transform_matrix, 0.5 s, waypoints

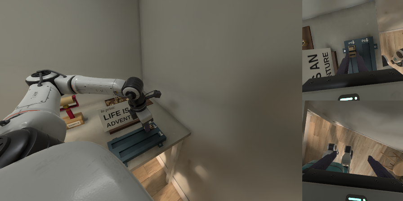R 273 -182 226, 0 0 -100, 0 -100 0, 128. L 365 337 50, 24 6 -97, -24 -96 -12, 27. Base. Head 45 34. Camera 132 63 456, 58 59 -56, 71 -70 0
right matrix: 1.000 -0.001 -0.001 0.273 -0.001 -1.000 0.000 -0.182 -0.001 0.000 -1.000 0.226; gripper: 0.128
left matrix: 0.942 -0.237 0.236 0.365 -0.258 -0.964 0.060 0.337 0.214 -0.117 -0.970 0.050; gripper: 0.027
base: 0.000 0.000 0.000
head: 0.791 0.590

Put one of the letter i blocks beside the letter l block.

left matrix: 0.948 -0.235 0.214 0.369 -0.230 -0.972 -0.049 0.336 0.220 -0.003 -0.976 0.037; gripper: 0.000
base: -0.001 0.000 0.000
head: 0.789 0.589
